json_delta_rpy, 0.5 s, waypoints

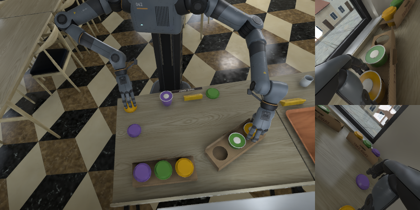R 486 -68 133, 13 2 -99, 87 47 12, 96, tips 16 -13 122, 29 105 124, 6 107 125, -18 107 121. L 524 569 74, 2 -1 -100, -99 13 -2, 86, tips 17 4 124, 28 -98 125, 6 -98 124, -13 -40 66. Base. Camera 956 296 881, -50 -23 -83, -25 96 -11

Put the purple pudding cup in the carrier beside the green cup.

{"right": {"position": {"x": 0.0, "y": -0.1, "z": 0.0}, "thumb": {"thumb_x": 0.1, "thumb_y": 0.0, "thumb_z": 0.1}, "index": {"index_x": 0.6, "index_y": 1.8, "index_z": -0.2}, "ring": {"ring_x": -0.4, "ring_y": -0.7, "ring_z": 0.1}}, "left": {"position": {"x": -2.7, "y": -9.3, "z": 32.1}, "rotation": {"roll": -0.1, "pitch": 0.0, "yaw": -1.6}, "grip": 0.90, "thumb": {"thumb_x": 0.2, "thumb_y": 0.4, "thumb_z": 0.0}, "index": {"index_x": 0.4, "index_y": 0.7, "index_z": 0.0}, "middle": {"middle_x": 0.0, "middle_y": 0.4, "middle_z": 0.0}, "ring": {"ring_x": -0.1, "ring_y": 0.0, "ring_z": 0.6}}}
